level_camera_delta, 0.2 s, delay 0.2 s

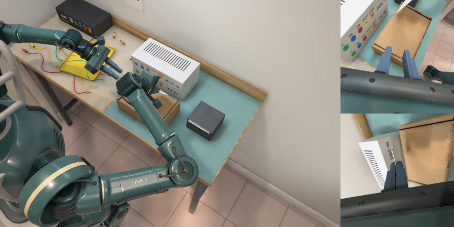R -46 799 602, 36 78 51, -45 62 -64, 0. L -206 826 702, 72 66 -20, -29 3 -96, 24. Base. Camera 1002, 1 85 53, 100 -1 0

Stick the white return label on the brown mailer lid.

R457513530501500499499 L500500500 B500500500
